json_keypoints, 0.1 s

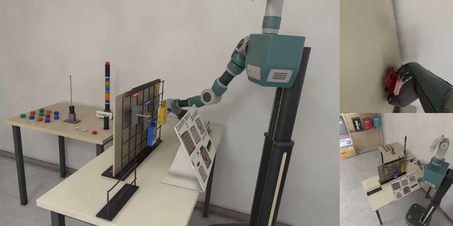R 243 -556 19, -63 27 -73, -39 -92 0, 55, tips 15 12 125, 21 82 126, 4 82 126, -12 79 122, -28 80 109. Base. Camera 649 1133 623, -15 -95 -29, -99 13 7
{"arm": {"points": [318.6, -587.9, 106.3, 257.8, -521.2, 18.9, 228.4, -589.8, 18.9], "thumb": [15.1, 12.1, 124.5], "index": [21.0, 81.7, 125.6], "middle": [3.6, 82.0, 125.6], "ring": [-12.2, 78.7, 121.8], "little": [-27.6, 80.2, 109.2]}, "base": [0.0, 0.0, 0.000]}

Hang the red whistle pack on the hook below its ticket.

{"arm": {"points": [318.4, -588.8, 108.3, 253.9, -530.3, 20.9, 231.7, -582.4, 20.8], "thumb": [16.1, 26.1, 122.5], "index": [21.0, 75.7, 124.6], "middle": [3.6, 78.0, 124.6], "ring": [-12.3, 77.1, 121.1], "little": [-27.5, 79.4, 109.2]}, "base": [-0.1, 0.1, 0.000]}
